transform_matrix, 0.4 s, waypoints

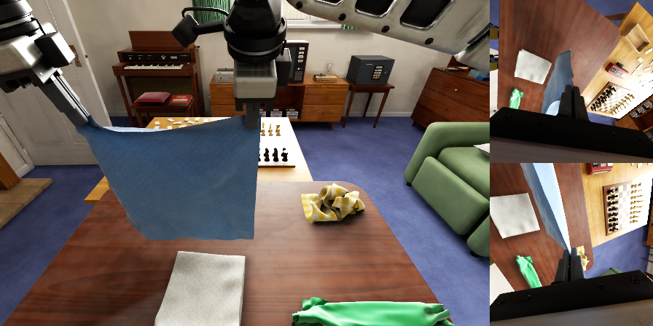R 473 -12 1144, 40 -1 -92, 92 0 40, 2. L 474 273 1150, 19 -15 -97, 96 23 16, 2. Base. Head 0 34. Camera 128 0 1293, 82 0 -57, 0 -100 0
right matrix: 0.000 0.918 0.396 0.473 1.000 0.002 -0.005 -0.012 -0.006 0.396 -0.918 1.144; gripper: 0.002
left matrix: -0.198 0.961 0.193 0.474 0.962 0.228 -0.148 0.273 -0.186 0.156 -0.970 1.150; gripper: 0.002
base: 0.000 0.000 0.000
head: 0.000 0.601

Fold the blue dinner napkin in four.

right matrix: 0.000 0.920 0.392 0.488 1.000 0.002 -0.005 -0.012 -0.005 0.392 -0.920 1.118; gripper: 0.004
left matrix: -0.047 0.934 0.353 0.488 0.979 0.113 -0.169 0.274 -0.198 0.338 -0.920 1.125; gripper: 0.004
